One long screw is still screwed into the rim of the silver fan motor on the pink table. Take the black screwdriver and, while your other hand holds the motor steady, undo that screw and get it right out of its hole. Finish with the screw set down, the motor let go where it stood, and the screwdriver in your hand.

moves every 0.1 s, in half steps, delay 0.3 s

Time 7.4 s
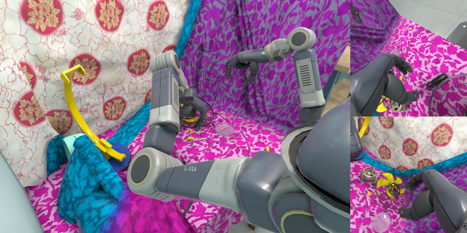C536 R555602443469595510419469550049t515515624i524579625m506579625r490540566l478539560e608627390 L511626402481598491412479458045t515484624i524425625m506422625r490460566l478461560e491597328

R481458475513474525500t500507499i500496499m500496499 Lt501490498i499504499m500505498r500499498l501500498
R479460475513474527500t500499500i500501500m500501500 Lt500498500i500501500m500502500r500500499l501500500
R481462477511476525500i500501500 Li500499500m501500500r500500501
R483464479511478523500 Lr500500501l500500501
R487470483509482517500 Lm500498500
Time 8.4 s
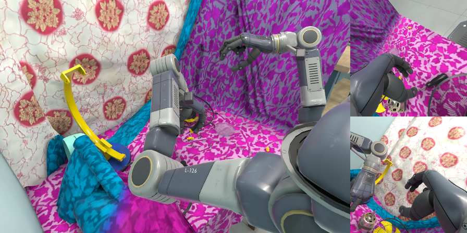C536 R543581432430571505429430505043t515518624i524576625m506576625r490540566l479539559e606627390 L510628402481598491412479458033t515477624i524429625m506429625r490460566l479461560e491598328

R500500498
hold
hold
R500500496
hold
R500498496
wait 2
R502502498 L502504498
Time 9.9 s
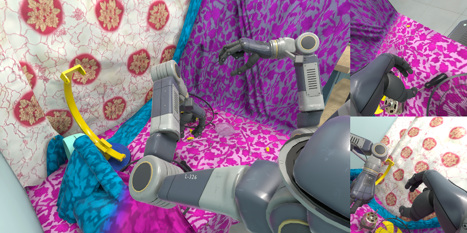C536 R543586431430571505429429505044t515518624i524576625m506576625r490540566l479539559e606631390 L511633403481598491412479458033t515477624i524429625m506429625r490460566l479461560e491601328

R502536498e498538502 L500536498e500538502
R502532498e498536504 L500532498e500536504
R500520498e495528512 L502520498e498528504
L502506498
hold
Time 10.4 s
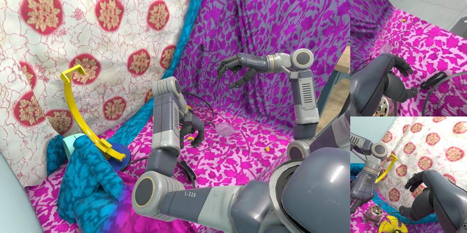C536 R543599431430571505429429505044t515518624i524576625m506576625r490540566l479539559e607643389 L510645402481598491412479458033t515477624i524429625m506429625r490460566l479461560e491613327

hold
hold
hold
R500498498
R500494498502500502500
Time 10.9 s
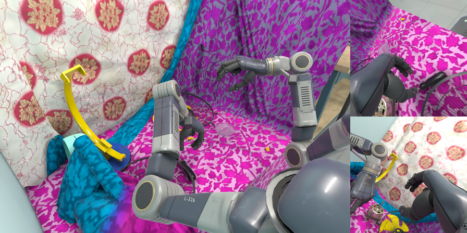C536 R543600431430571505429429505044t515518624i524576625m506576625r490540566l479539559e606646390 L511647402481598491412479458033t515477624i524429625m506429625r490460566l479461560e491616328

R496484496504498504500
R494472496506498506500e507494516
R490462495510498509500e517492525
R490454493513496511500e516488529
R489448489513496511500e518484533
R485446485515496511500e526480535
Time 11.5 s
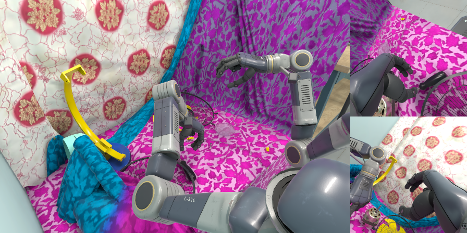C536 R542596431427568507432427502044t515518624i524576625m506576625r490540566l479539559e607645392 L511647402481598491412479458033t515477624i524429625m506429625r490460566l479461560e491617328

R485444481515494511500e532478540
R485446477515492511500e538474542
R485454475514492509500e546472543
R485464475512492507500e552468539
R487474473510492505500e558466537
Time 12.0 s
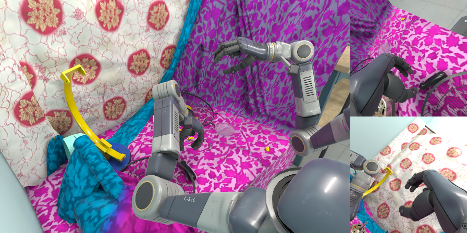C536 R538581428420559512440421488044t515518624i524576625m506576625r490540566l479539559e613641402 L511647402481598491412479458033t515477624i524429625m506429625r490460566l479461560e491617328

R487488475506492502500e564464534
R489502479502494498500e569460528
R493516486498496496500e571458522
R497528490494498494500e571458516
R500536498490500491500e572456510
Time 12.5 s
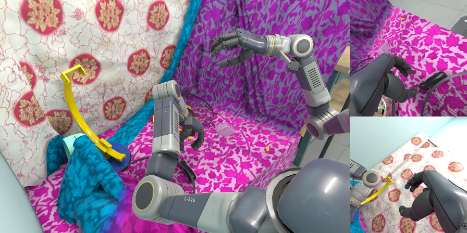C536 R533574422417555511444421476044t515518624i524576625m506576625r490540566l479539559e629631413 L511647402481598491412479458033t515477624i524429625m506429625r490460566l479461560e491617328

R504544504488504491500e568458502
R507550510487506489500e564458497
R513550515485508489500e560458495
R517550519484510491500e555462491
R519548519486510491500e547466491
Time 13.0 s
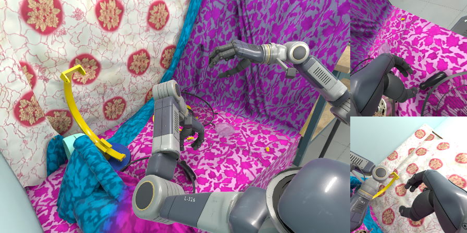C536 R533584422422562507438424483044t515518624i524576625m506576625r490540566l479539559e649619416 L511647403481598491412479458033t515477624i524429625m506429625r490460566l479461560e491617328

R519542517488510491500e539470490
R517534515490508493500e531474492
R513526511492506496500e522480493
R510518507494506496500e514488495
R506510502e506494498
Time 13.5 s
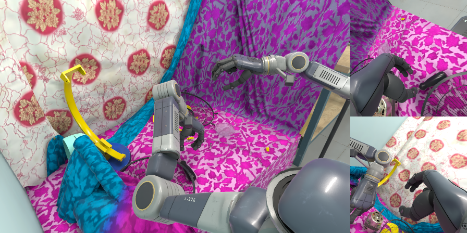C536 R538598427428569505431428500044t515518624i524576625m506576625r490540566l479539559e664609414 L511647403481598491412479458033t515477624i524429625m506429625r490460566l479461560e491617328

Re502498500
R500498498500500500500
hold
hold
hold
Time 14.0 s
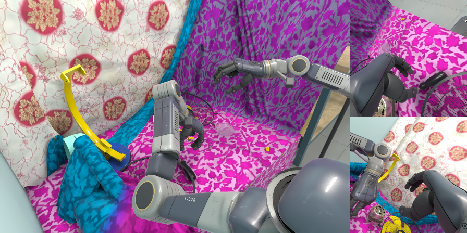C536 R540601429430571505429429505044t515518624i524576625m506576625r490540566l479539559e667606412 L511647403481598491412479458033t515477624i524429625m506429625r490460566l479461560e491617328

hold
R500498496
R500496496
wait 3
L498508496
L496520496
L492538496
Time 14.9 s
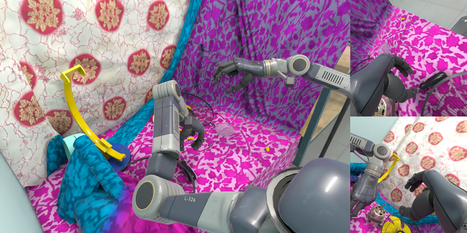C536 R540601429430571504429429505044t515518624i524576625m506576625r490540566l479539559e667606412 L511647403481598491412479458033t515477624i524429625m506429625r490460566l479461560e491616328

L490550493
L488552493500502500500
L490546493
L492538494
L494532494
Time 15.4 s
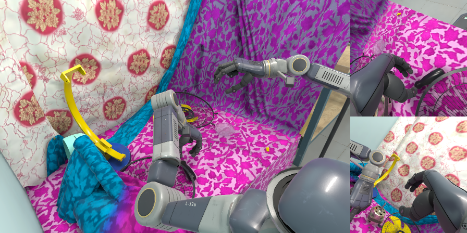C536 R540601429430571504429429505044t515518624i524576625m506576625r490540566l479539559e667606412 L509656402481598491412479458033t515477624i524429625m506429625r490460566l479461560e492620326

L496522496
L498512496
L498504498
hold
hold
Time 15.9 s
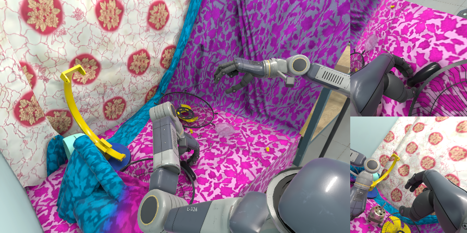C536 R541601429430571504429429505044t515518624i524576625m506576625r490540566l479539559e667606412 L507665401481598491411479459033t515477624i524429625m506429625r490460566l479461560e493624323

hold
hold
hold
hold
Lt500496500i500503500m500503500
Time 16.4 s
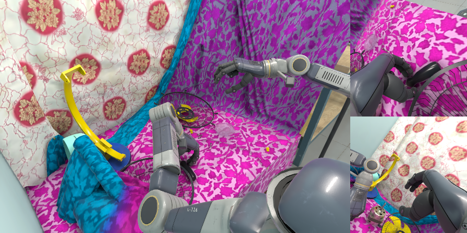C536 R541601429430571504429429505044t515518624i524576625m506576625r490540566l479539559e667606412 L507665401481598491411479459033t515477624i524429625m506429625r490460566l479461560e494624323

Lt500495500i500504500m500504500
Lt500495500i500504500m500504500
L500500496t500495500i500504500m500504500
Lt500496500i500504500m500504500
Lt500496500i500504500m500504500
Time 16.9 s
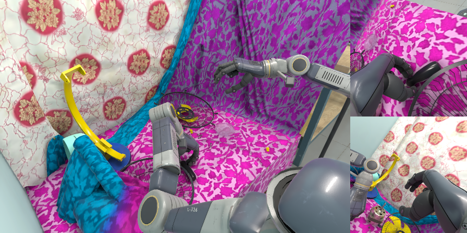C536 R540601429430571504429429505044t515518624i524576625m506576625r490540566l479539559e667606412 L507666401481598491411479459027t515474624i524432625m506432625r490460566l479461560e494624323

Lt500496500i500504500m500504500
Lt500501500i500505500m500499500
Lt500496499i500501500m500501500
Lt501489497i499503499m500504498r500500498l500500498
Lt502483495i499505498m500507497r500500497l501500497
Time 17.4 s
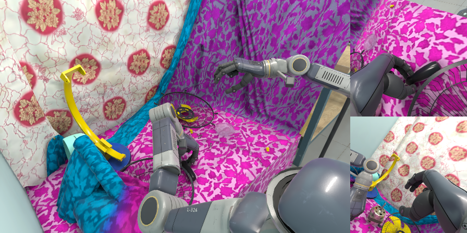C536 R540601429430571504429429505044t515518624i524576625m506576625r490540566l479539559e667606412 L507666401481598491411479459019t515470625i524436625m506436626r490460566l479461560e494624323

Lt501487496i499505498m500506498
Li499506498m500506498r500500497l501499497
L504496500r500500497
L508490502m500507498l500500498
L516476505r500500497l500500498
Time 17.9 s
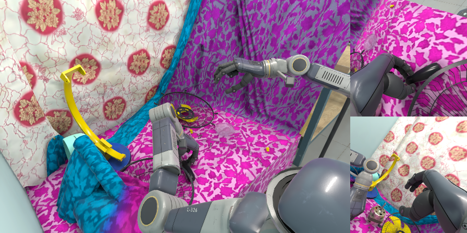C536 R540601429430571504429429505044t515518624i524576625m506576625r490540566l479539559e667606412 L507666401481598491411479459017t515468624i524437625m506436625r490460563l479461557e494624323

L522462507500498500500
L519448511498494496500t501487496r500499497l500499498
L515442515494488492500t502486496i499507498m500508497l500499498
L507446518491480485500t502484495i499508498r500499498l500499498
L499456520487472481500t502483495m499509497r500499498l500499498e498468528
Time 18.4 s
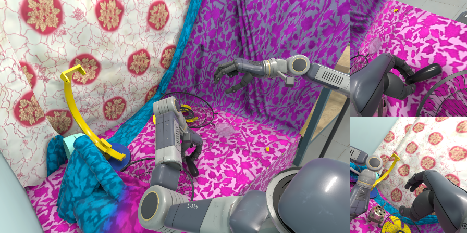C536 R540601429430571504429429505044t515518624i524576625m506576625r490540566l479539559e667606412 L511660403481598491412479458017t515468624i524437625m506436625r490460559l479460554e494623325

L493460520485468479500e499468526
L491462520485466477500r500499499e501472524
L493462520485466477500
L493462520485466477500
L493464520485466477500r499499499
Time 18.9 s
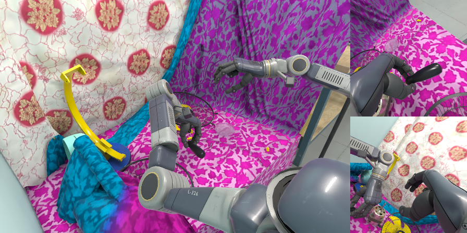C536 R540601429430571504429429505044t515518624i524576625m506576625r490540566l479539559e667606412 L512646408501597477421487440016t515468624i524437625m506436625r490458556l478458551e494615332

L493464520485466477500
L491464520485466477500
R498500496 L491464518485466479500
R491502487 L493464518483466479500
R483504479 L493464518485466477500
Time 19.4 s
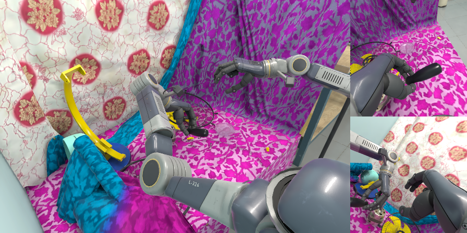C536 R540601429430571504429429505044t515518624i524576625m506576625r490540566l479539559e667606412 L511636414532590469443492418016t515468624i524437625m506436625r490457556l478458551e495608338

R470508468e487466523 L493466516487466477500
R458512460 L491468514487468479500
R464510462 L493476510489478485500
R476506471 L498484506493486490500
R489502483 L502490502496492496500
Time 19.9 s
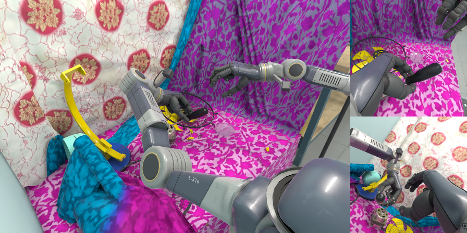C536 R535603425430571504429430505044t515518624i524576625m506576625r490540566l479539559e666602415 L510626420559575471470488405016t515468624i524437625m506436625r490457556l478458551e495604340

Re494498504
R500498496
hold
hold
Lt501484495i498509497m500509496
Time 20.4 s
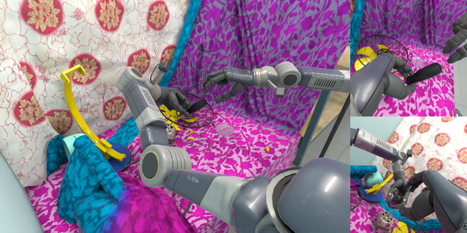C536 R531604420430571504429429505044t515518624i524576625m506576625r490540566l479539559e662596419 L510623422567570474478484404016t515468624i524437625m506436625r490457556l478458551e494603340

hold
R498502496
R492506494504504500500e490524501
R484512491506506500500e476552499
R476518491508508500500e462584492
R474524493508510500500e457588486
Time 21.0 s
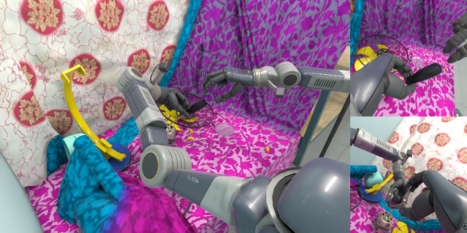C536 R531604420430571505429429505044t515518624i524576625m506576625r490540566l479539559e662597419 L510623422567570474478485404016t515468624i523438625m506436625r490457556l478458551e494603340

R474524497506508500500
R476522501504504500500 L500498496
R478522501
R482518501
R488510501
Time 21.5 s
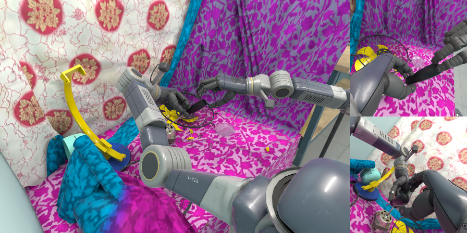C536 R524610419430570514430429505044t515518624i524576625m506576625r490540566l479539559e653615417 L510623422567570474478485404016t515468624i523438625m506437625r490457556l478458551e494603340

R494504498
hold
R500500498
hold
hold
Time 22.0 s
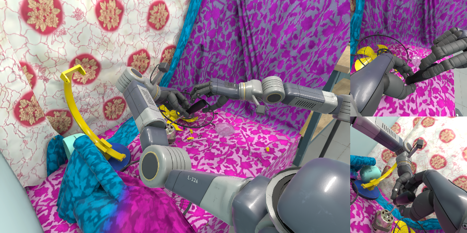C536 R520614420430570515430429505044t515518624i524576625m506576625r490540566l479539559e649619416 L509623422567570474478485404016t515468624i523438625m506437625r490457556l478458551e494603340

Rt500505500i500496500m500496500
hold
Ri500496500m500496500
Rt500503500i500496500m500496500
Rt500503500i500496500m500496500
Ri500496500m500496500
Rt500503500i500496500m500496500
Rt500503500i500496500m500496500
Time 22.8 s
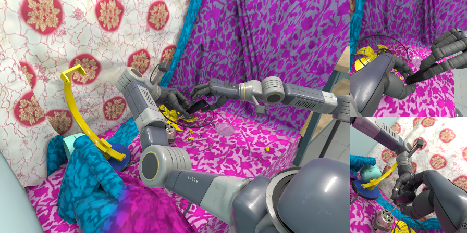C536 R520615420430570515430429505034t515522624i524571625m506572625r490540566l479539559e649619416 L509623422567570474478485404016t515468624i523438625m506437625r490457556l478458551e494603340

Rt500503500i500496500m500496500
Rt500503500i500496500m500496500
Rt500499500i500501500m500496500
Rt500505499i500498499m500499499
Rt501516496i499494498m500495498r500501498l500500498
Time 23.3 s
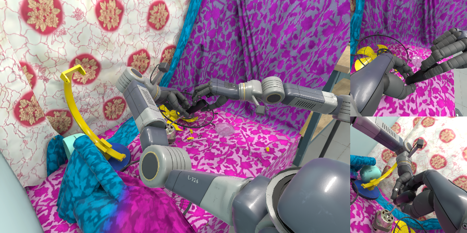C536 R520615420430570515430429505025t515526624i524566625m506566625r490540566l479539559e649619416 L509623422567570474478485404016t515468624i523438625m506436625r490457556l478458551e494603340

Rt502526492i498488497m500491496r500500497
Rt502519495i499491498m500492497l501500497
Ri499490497m500491496r500500497
Rr500500497l501501497
hold
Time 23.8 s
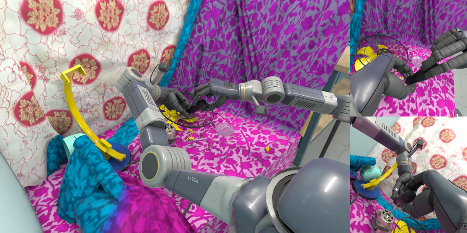C536 R520615420430570515430429505022t515528624i524565625m506565625r490540564l479539558e649619416 L509623422567570474478485404016t515468624i523438625m506437625r490457556l478458551e494603340

Rt501518494r500500497l500500498
Rl501498500
Rl501498500 Lm500508497
hold
hold
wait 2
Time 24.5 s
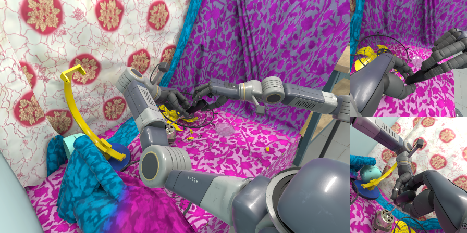C536 R520615420430570515430429505021t515528624i524564625m506564625r490540559l479538554e649619416 L509623422567570474478485404016t515468624i523438625m506436625r490457556l478458551e494603340

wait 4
Lt500491498i500505499m500504499
Lt500499500i500501500m500501500
Lt500501500i500499500m500499500
Lt500502500i499497500m500497500
Lt500503500i500496500m500496500
Lt500508500i500492500m500493500r500501502l500501501
Lt500515500i500485500m500485500r500501504l500501504
Lt500521500i500479500m500479500r500502507l500501503
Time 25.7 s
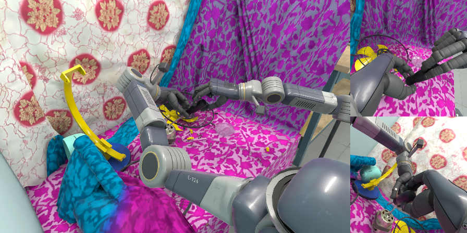C536 R520615420430570515430429505021t515528624i524564625m506564625r490540559l479538554e649619416 L509623422567570474478485404021t515471625i523436625m506434625r490457556l478458551e494603340

Lt500525500i500475500m500475500l501501505
Lt500523499i500480500m500478499r500500503
Lm500487500r500500502l500500503
Li500493499r500500502l500500502
Li500497500
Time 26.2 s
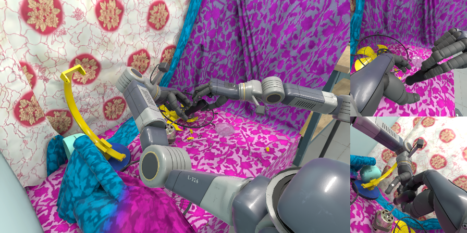C536 R520615420430570515430429505021t515528624i524564625m506564625r490540559l479538554e649619416 L509623422567570474478485404072t515496625i524409626m506408626r490460562l478460556e494603340

Lr500500502
Ll501500501
hold
L498496498r500500501
L494492500500496500500l500501501
L486482501500492500500
L476472505500488500500
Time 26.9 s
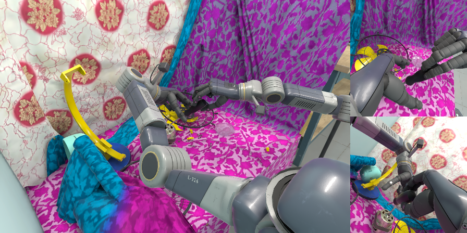C536 R520615420430570515430429505021t515528624i524564625m506564625r490540559l479538554e649619416 L509623422567570474478485404093t515507624i524399626m506399626r490459565l479460559e494603340

L468474508502484500500
L462484508504482500500
R498498496500502500500 L455504510504482502500
R498500492500508498500 L453524509506480504500
R497504486498516496500 L453538511508480506500
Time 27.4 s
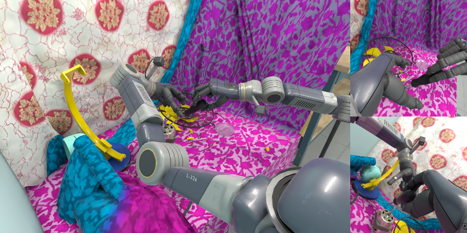C536 R520615420430570515430429505021t515528624i524564625m506564625r490540559l479538554e649619416 L504618424569570480487485402093t515507624i524399626m506399626r490460566l478461560e493600340

R493508480494524496500 L451544511508480506500
R493510478492532494500 L449546511508478506500
R493510478492536492500 L451546511510478507500e493520482
R493510478492538492500 L453546511510480507500
R493510478492538494500 L457546510508480506500
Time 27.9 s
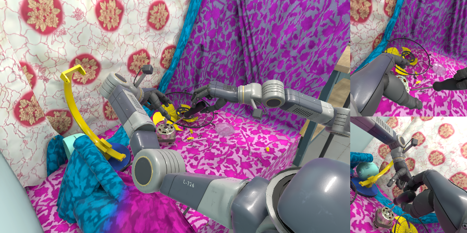C536 R519616417434572521429431515021t515528624i524564625m506564625r490540559l479538554e642631409 L491626428568573497506490401093t515507624i524399626m506399626r490460566l478461560e491603336

R493510478492536494500 L471546510506482504500
R493510478492534494500 L493542512504488504500
R493508482494530494500e438490507 L512540509504494502500
R497504488496522496500 L524538507
R498502492498512498500 L528532506
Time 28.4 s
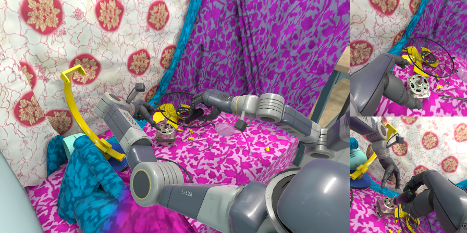C536 R518619412449579535435439545021t515528624i524564625m506564625r490540559l479538554e622643400 L478639433563576515525498403093t515507624i524399626m506399626r490460566l478461560e490609333

R500500496500506498500 L524520503
L514510501
L506502500
L502500498
hold
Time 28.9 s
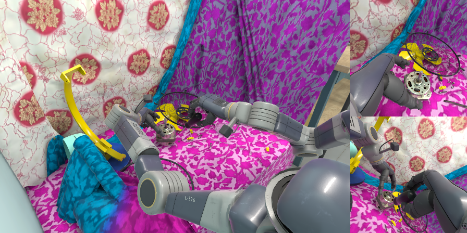C536 R517621409459582540442443558021t515528624i524564625m506564625r490540559l479538554e611641400 L483649435562576518528500404093t515507624i524399626m506399626r490460566l478461560e494615332

hold
hold
hold
R504498500
hold
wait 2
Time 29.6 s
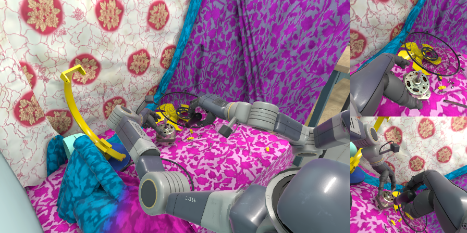C536 R517621410459582540442443558021t515528624i524564625m506564625r490540559l479538554e611641400 L484649435562576518528500404093t515507624i524399626m506399626r490460566l478461560e494616332

R498502500 L504502498
R496508504500498500500 L506504500
R493514510 L512510501
R489520513498498502500 L516516503
R489522513 L518518503
R489522513498500502500 L516516503
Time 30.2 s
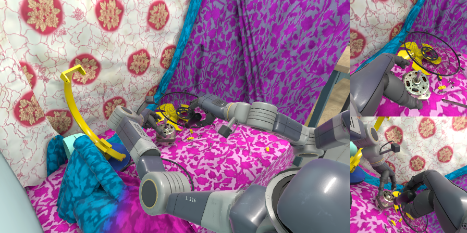C536 R516623411459582540441443557021t515528624i524564625m506564625r490540559l479538554e612642400 L484650436562576518528500404093t515507624i524399626m506399626r490460566l478461560e494616332

R491516512 L512510501
R496508506 L508508498
R498502502500498500500
L502500498
hold
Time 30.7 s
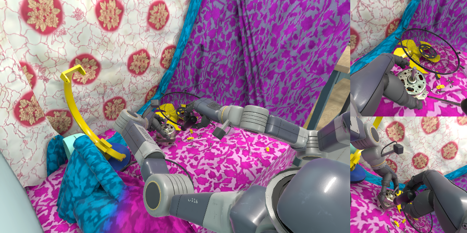C536 R513628414458582538442443558021t515528624i524564625m506564625r490540559l479538554e614643398 L488655437562576518528500404093t515507624i524399626m506399626r490460566l478461560e496618332

hold
Lt500494501i500503500m500503500
Li500504500m500504500
Lt500494500
Li500503500m500504500
Lt500497500i500503500m500504500
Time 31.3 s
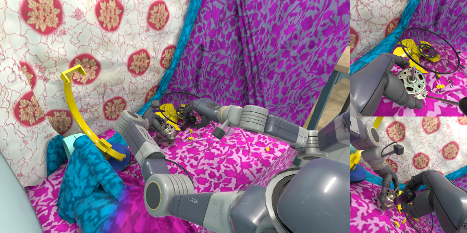C536 R513628415457582538441443558021t515528624i524564625m506564625r490540559l479538554e615643398 L488655437562576518528500404089t515505624i523401626m506401626r490460566l478461560e496618333

R502500498 Lt500496500i500503500m500504500
Lt500495500i500503500m500504500
Li500503500m500504500
Lt500499500i500503500m500505500
Lt500501500i500503500m500505500
Li500503500m501500500
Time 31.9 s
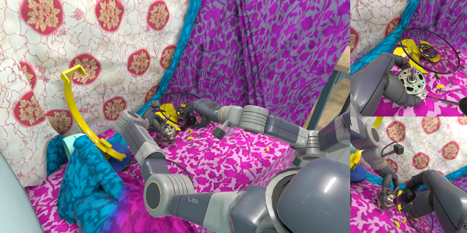C536 R513629415457582538441443558021t515528624i524564625m506564625r490540559l479538554e615644398 L488655437562576518528500404075t515497625i523407626m506407626r490460566l478461560e496618333

Li500503500
Lt500499500i500499499m500501499
Lt501483500i500506500m500509499r500500498l501500499
Lt502467497i499514500m499517498r500500497l501500497
Lt503457492i499521499m500522496
Lr500500497
Lt503457491i499522498m499524495r500500497l501499497
Lm499524495
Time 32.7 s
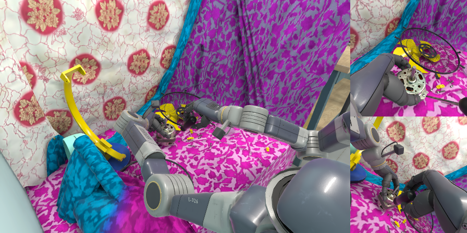C536 R513629415457582538441443558021t515528624i524564625m506564625r490540559l479538554e615644398 L488655437562576518528500404069t515495625i524411625m506411625r490460564l479461558e496618333

Lr500500497
Lr500499497l500500498
hold
R498498502 Lr500499497l500500498
R496498506
hold
R502500502 Lr500499499l500499499
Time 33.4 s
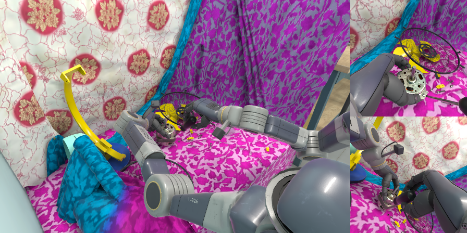C536 R513629415457582538441443558021t515528624i524564625m506564625r490540559l479538554e615644398 L488655437562576518528500404068t515494625i524411625m507411625r490459559l479460553e496618333

R500500498
R498500494
R500500496 Lr499499499l500499499
R504500502
R502498500
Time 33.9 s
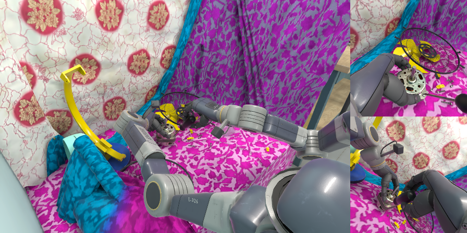C536 R512629416457582538441443558021t515528624i524564625m506564625r490540559l479538554e615643398 L488655437562576518528500404068t515494625i524411625m507411625r490458557l478459552e496618333

R498498494
R502500498e502496506
R506500502
R502498500
R498498494
